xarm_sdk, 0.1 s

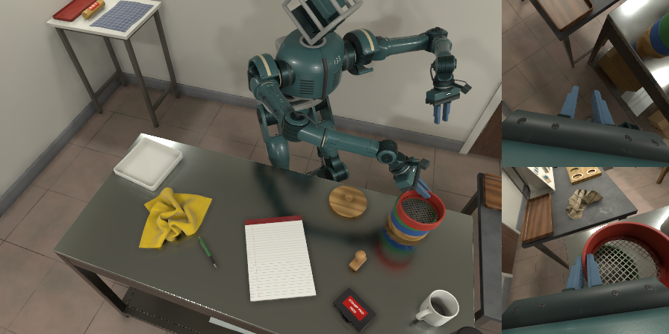R 675 112 162, 55 53 -64, 70 -72 0, 8. L 426 361 184, 41 0 -91, 0 -100 0, 26. Base. Camera 1121 -625 1162, -60 19 -78, 35 94 -5
right.set_servo_cartesian([674.8, 112.1, 161.9, -180.0, -50.1, 44.1])
right.set_gripper_position(62)
left.set_servo_cartesian([425.9, 360.8, 183.6, -179.8, -23.9, 0.1])
left.set_gripper_position(201)
base.move(0.0, 0.0, 0.0)

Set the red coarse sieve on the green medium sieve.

right.set_servo_cartesian([656.5, 130.0, 155.0, -180.0, -50.1, 44.4])
right.set_gripper_position(2)
